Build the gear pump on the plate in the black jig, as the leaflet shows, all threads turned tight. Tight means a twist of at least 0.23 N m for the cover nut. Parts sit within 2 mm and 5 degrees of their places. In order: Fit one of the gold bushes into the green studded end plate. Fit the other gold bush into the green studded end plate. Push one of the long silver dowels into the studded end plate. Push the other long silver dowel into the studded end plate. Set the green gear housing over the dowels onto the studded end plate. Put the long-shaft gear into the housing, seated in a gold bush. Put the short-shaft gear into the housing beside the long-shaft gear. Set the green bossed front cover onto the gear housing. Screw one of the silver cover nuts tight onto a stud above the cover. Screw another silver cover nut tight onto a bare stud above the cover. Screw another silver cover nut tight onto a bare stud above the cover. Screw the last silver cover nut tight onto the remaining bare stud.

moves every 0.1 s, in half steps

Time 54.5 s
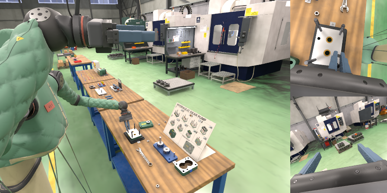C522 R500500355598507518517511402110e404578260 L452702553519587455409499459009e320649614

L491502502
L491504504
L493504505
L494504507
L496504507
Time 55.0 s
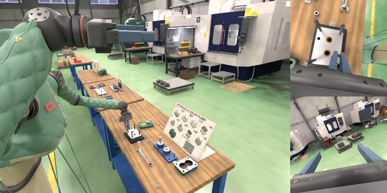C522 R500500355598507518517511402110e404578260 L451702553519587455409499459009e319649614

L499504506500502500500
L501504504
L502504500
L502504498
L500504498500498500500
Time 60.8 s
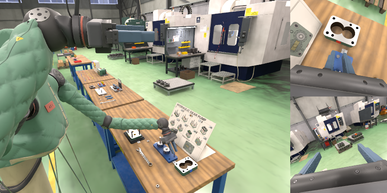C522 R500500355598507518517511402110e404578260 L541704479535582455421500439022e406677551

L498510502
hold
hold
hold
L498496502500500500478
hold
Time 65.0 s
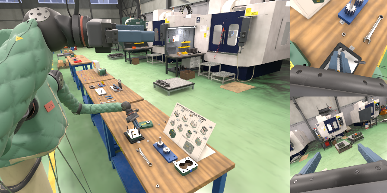C522 R500500355598507518517511402110e404578260 L474697551546582466440500420009e327666599

hold
L500498502
hold
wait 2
L498500502
L497504504
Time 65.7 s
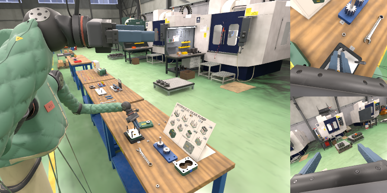C522 R500500355598507518517511402110e404578260 L474697551546582466440500420009e327666599

L497508504e502510488
L498510502e502510488
L498510500
L498508502
L498510502
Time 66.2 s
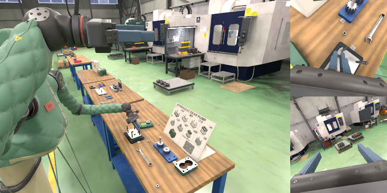C522 R500500355598507518517511402110e404578260 L474699551546582466440500420009e327667598

L498512502
L498510502
L498510502
L498506502
L498502502
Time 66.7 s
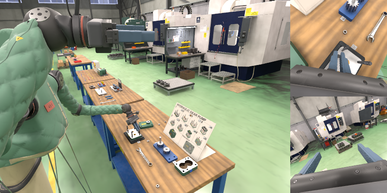C522 R500500355598507518517511402110e404578260 L474702551546582466440500420009e326668597

hold
hold
L498500502498500500510
L498500502498500500506
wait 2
L498490502
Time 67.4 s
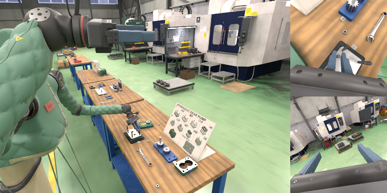C522 R500500355598507518517511402110e404578260 L474703551546582465440500420015e326668597

L498480502
L498466502
L498454502
L498450502
L500460502
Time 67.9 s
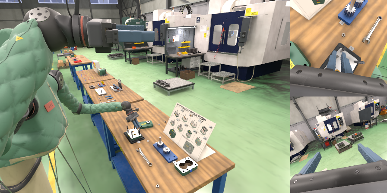C522 R500500355598507518517511402110e404578260 L474694551546582465440500420015e327666600

L499476504
hold
L498496502
hold
hold
L498498491500498500540
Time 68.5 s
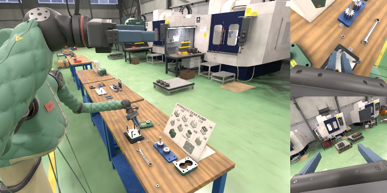C522 R500500355598507518517511402110e404578260 L474691551546582465440500420015e328665601

L501500478502494500540e517522479
L507500455502488502540e528538463
L514502433503484505540e541548449
L524502411503478505540e559558431
L530502402505474507540e570564416
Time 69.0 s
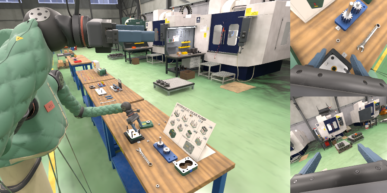C522 R500500355598507518517511402110e404578260 L478692537547584472449500414084e335674591

L538504397505472507526e581566404
L543504399505472507500e587560397
L549504402502470509500e592552392
L551504402502470509500e594544389
L556504405502470509500e603524415
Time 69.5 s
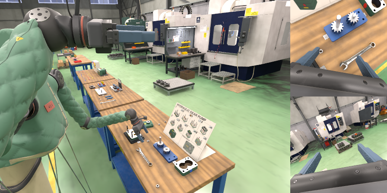C522 R500500355598507518517511402110e404578260 L491694511546588487473500404110e356689565

L560504406502470509500e622496454
L566504416502470509500e634470485
L570506418500470508500e639458490
L574504419500470508500e644450485
L575504422498472508500e644444477
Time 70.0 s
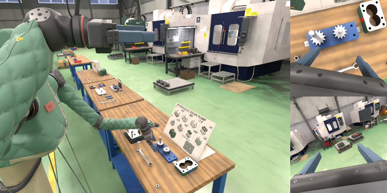C522 R500500355598507518517511402110e405578260 L509696488540591501501500400110e389682559

L579504426498472510500e641438470
L582506431498470510500e638430463
L585504434496470507500e633424458
L591506437496470507500e632416452
L591508443496472507500e624412444
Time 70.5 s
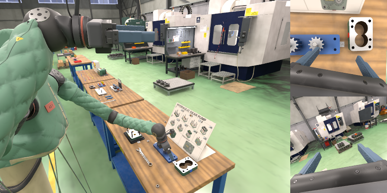C522 R500500355598507518517511402110e404578260 L532698470532594509527500404110e423664552

L594508448496474507500e620406435
L586508459496476507500e596420430
L579508465497480505500e572446417
L560510476495484503500
L540512486496490501500
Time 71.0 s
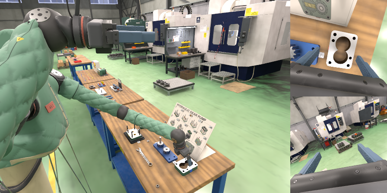C522 R500500355598507518517511402110e405577260 L555702460524596513546500411110e445648536

L519514496498494502500
L504516501
hold
hold
L498496500
